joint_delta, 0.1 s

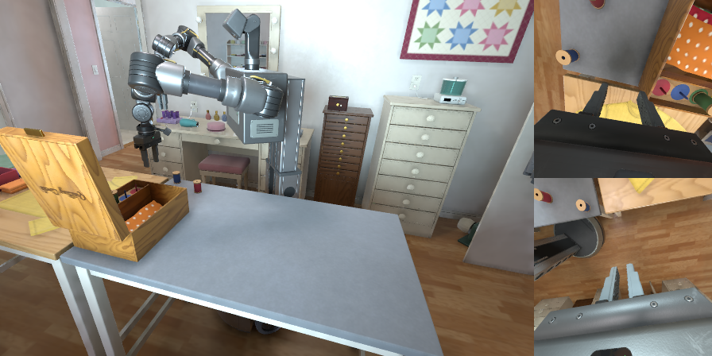R joints 137 42 -122 124 -73 29 107, 430 -300 332, 0 1 -100, 87 -50 0, 15. L joints 104 3 -110 96 -69 12 150, 492 30 167, 0 0 -100, 54 84 0, 52. Torso joints 779. Base. Camera 375 1159 590, -30 -85 -42, -95 32 3

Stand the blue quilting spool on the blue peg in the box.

L498447511507503495479500 B500500500
